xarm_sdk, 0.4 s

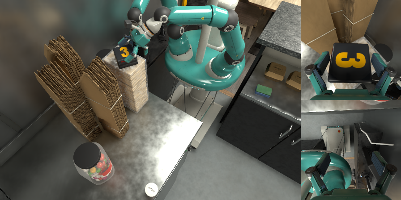R 340 -280 191, 0 0 -100, 0 -100 0, 96. L 557 -180 399, 66 -47 -59, -57 -82 1, 96. Camera 1017 329 1049, -42 -34 -84, -58 81 -3
right.set_servo_cartesian([340.1, -279.5, 191.4, -180.0, 0.1, 0.0])
right.set_gripper_position(850)
left.set_servo_cartesian([557.5, -180.3, 399.5, 179.4, -53.8, -34.5])
left.set_gripper_position(850)

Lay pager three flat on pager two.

right.set_servo_cartesian([340.2, -279.5, 191.4, -180.0, 0.0, 0.0])
left.set_servo_cartesian([532.5, -162.8, 432.1, 180.1, -53.6, -35.0])
